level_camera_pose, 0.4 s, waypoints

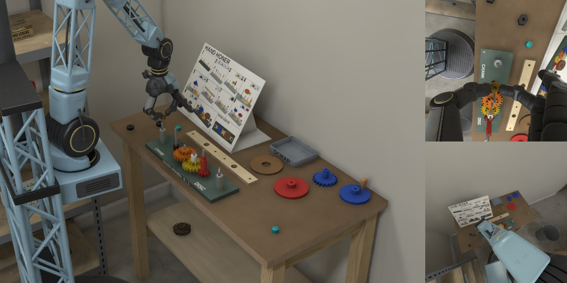R -182 1168 2057, 4 100 5, 77 -6 63, 13, tips 0 -22 158, 30 95 176, 0 15 161, -30 102 174. Base. Camera 1321, 0 53 85, 100 0 0
R455792764504600505577494563013t500500500i500500500m500500500r500500500 B500500500

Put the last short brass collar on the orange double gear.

R470790745505600504577494563000t500504498m500494497r500507496
